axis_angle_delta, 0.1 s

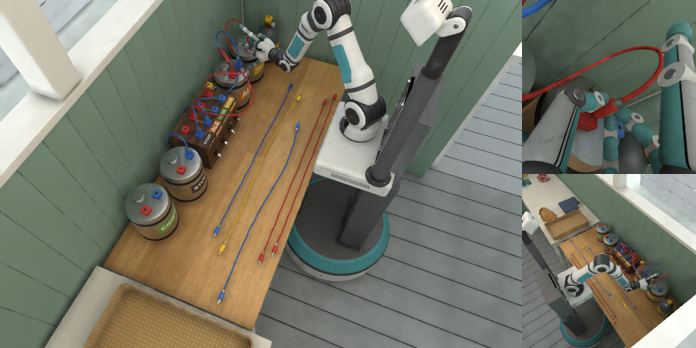R 657 -319 235, 92 -36 -15, -37 -93 -1, 13, tips 0 -14 145, 97 -32 142, 7 13 145, -6 13 146, -112 -36 129. Base. Camera 66 958 1395, 20 -47 -86, -92 -38 0

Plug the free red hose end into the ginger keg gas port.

position: 0.0 0.0 -0.4; rotation: 0.40 0.91 -0.03 0.1; gripper: 2.1; thumb: 0.0 3.3 -2.8; index: 0.2 -0.1 -0.2; middle: -1.7 -2.6 -2.3; ring: 1.8 -2.8 -2.5; little: 0.0 0.0 -0.1
base: 0.0 0.0 0.0
